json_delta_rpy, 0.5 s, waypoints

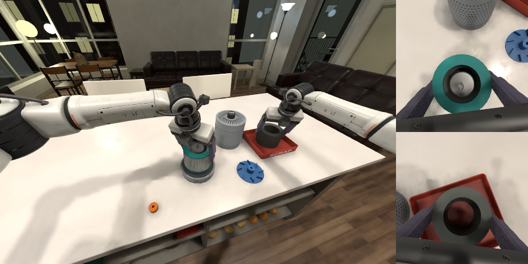R 647 -417 58, 34 -10 -93, -28 -96 0, 109. L 511 -40 100, 27 -17 -95, -52 -85 0, 109. Base. Head -5 38. Camera 156 -8 474, 78 -7 -62, -9 -100 0

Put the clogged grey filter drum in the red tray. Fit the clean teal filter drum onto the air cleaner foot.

{"right": {"position": {"x": -0.1, "y": 0.2, "z": -0.1}, "grip": 1.00}, "left": {"position": {"x": -0.1, "y": 0.0, "z": -10.7}, "rotation": {"roll": -0.2, "pitch": -0.2, "yaw": 0.0}, "grip": 1.00}}
